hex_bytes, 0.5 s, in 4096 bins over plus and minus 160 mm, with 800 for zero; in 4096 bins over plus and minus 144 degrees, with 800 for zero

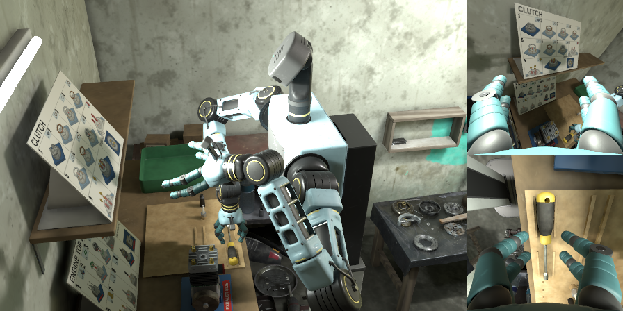R -48 1226 1325, 0 100 0, -99 0 -11, 48, tips 19 -32 131, 19 32 131, -19 32 131, -19 -32 131. L -136 665 954, -82 32 47, 41 -23 88, 112, tips 19 66 131, 19 -66 131, -19 -66 131, -19 66 131. Base. Camera 1305, -2 55 83, 100 3 0

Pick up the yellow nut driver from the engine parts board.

8148118E6800800800914800800800800800800800800800800800800800800800800800800000800800800800800800800800800800800800800800800
